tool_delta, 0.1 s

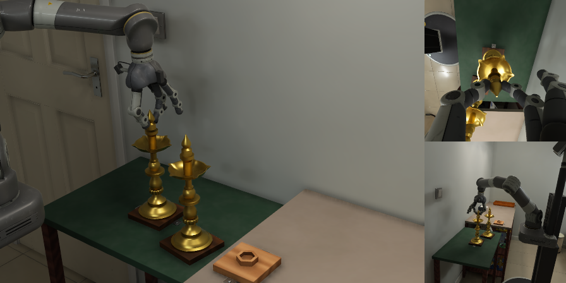R -200 682 1674, 4 100 4, 58 -5 81, 18, tips 0 -21 176, 30 95 176, 0 20 178, -30 94 176. Base. Camera 1002, -1 41 91, 100 3 0

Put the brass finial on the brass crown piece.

R500500501500501478504t500497500i500500500m500502500r500500500 B500500500
